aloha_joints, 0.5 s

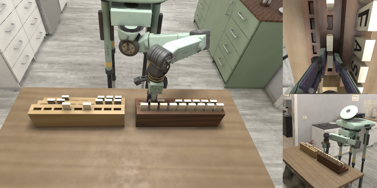R joints -77 104 67 120 66 102 42, 593 95 93, 0 0 -100, 100 0 0, 18. Torso joints 572. Base. Camera 1135 -19 742, -67 8 -74, 4 100 7
[-1.352, 1.818, 1.177, 2.086, 1.155, 1.776, 0.740, 0.15, 0.572, 0.000, 0.000, 0.000]

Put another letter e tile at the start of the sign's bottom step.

[-1.304, 1.901, 1.087, 2.016, 1.049, 1.831, 0.703, 0.15, 0.572, 0.000, 0.000, 0.000]
